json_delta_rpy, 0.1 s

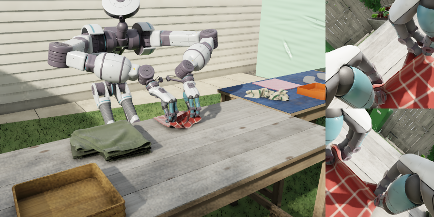R 867 -90 857, 16 0 -99, 96 23 15, 0, tips 23 59 152, 30 75 154, 6 59 152. L 869 51 856, 15 0 -99, -96 23 -15, 0, tips 23 -50 151, 29 -70 154, 6 -70 153. Base. Camera 2004 -803 1383, -81 48 -33, 52 86 -2

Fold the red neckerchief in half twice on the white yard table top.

{"right": {"position": {"x": 5.9, "y": -0.1, "z": 0.6}, "rotation": {"roll": 0.0, "pitch": -0.2, "yaw": -0.2}}, "left": {"position": {"x": 6.3, "y": 0.0, "z": 0.4}}}
